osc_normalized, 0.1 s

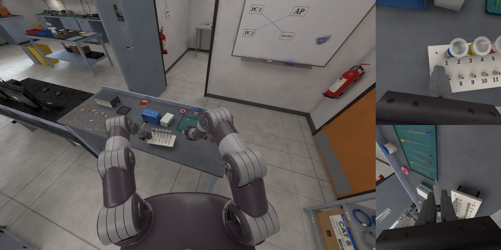R 584 2 155, 62 29 -73, -78 14 -61, 15. L 608 296 69, 38 -18 -90, -44 -90 0, 0. Base. Camera 19 0 881, 66 0 -75, 0 -100 0

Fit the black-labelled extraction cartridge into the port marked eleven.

[-0.017, 0.098, 0.000, 0.101, 0.007, -0.043, 1.00, 0.000, 0.000, 0.000, 0.000, 0.000, 0.000, 1.00, 0.000, 0.000, 0.000]
